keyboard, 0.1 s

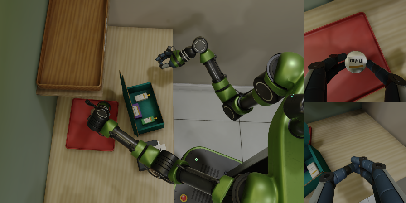R 123 1496 809, -69 67 26, 35 0 94, 0, tips 0 -1 139, 12 -1 143, -12 -1 143. L -185 1566 545, -32 93 20, 51 0 86, 42, tips 0 32 145, 12 -27 146, -12 -27 146. Base. Camera 2468, 5 93 36, 100 -6 0

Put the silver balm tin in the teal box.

R> thumb 0 -5 4 index 0 5 3 middle 0 5 3 L> d3 r2 s5 x15
